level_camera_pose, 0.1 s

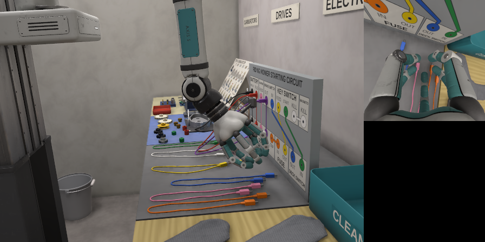R 184 327 814, 60 78 -18, -51 20 -84, 37, tips 0 -26 146, 25 -8 146, 16 22 146, -15 22 146, -25 -9 147. Base. Camera 416, -2 25 97, 100 6 0
R546582453560578482449520416037t500500500i500500500m500500500r500500500l500500500 B500500500

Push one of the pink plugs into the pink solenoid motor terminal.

R546590451558579481447519417037i499500500
